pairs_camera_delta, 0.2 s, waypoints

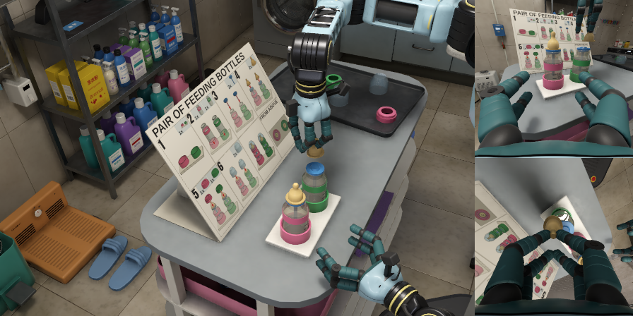R 154 -33 1038, 7 76 65, 43 57 -71, 5, tips 19 -11 130, 19 10 130, -19 4 132, -19 -7 131. L 200 176 942, -60 -49 64, 80 -43 42, 72, tips 19 44 131, 19 -44 131, -19 -44 131, -19 44 131. Base. Camera 832, -7 -76 -64

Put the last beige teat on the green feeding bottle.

R: position x=-4 y=+19 z=-21 rotation rx=-0.8 ry=+0.0 rz=+0.0 grip=-5 thumb thumb_x=+0 thumb_y=+5 thumb_z=-2 index index_x=+0 index_y=-9 index_z=-4 middle middle_x=+0 middle_y=-12 middle_z=-6 ring ring_x=+0 ring_y=+11 ring_z=-5 | L: position x=+0 y=+0 z=+0 rotation rx=-0.1 ry=+0.0 rz=+0.0 grip=+1 thumb thumb_x=+0 thumb_y=+1 thumb_z=-1 index index_x=+0 index_y=+0 index_z=+0 middle middle_x=+0 middle_y=+0 middle_z=+0 ring ring_x=+0 ring_y=+0 ring_z=+0 | base forward=+0 left=+0 turn_left=+0.0
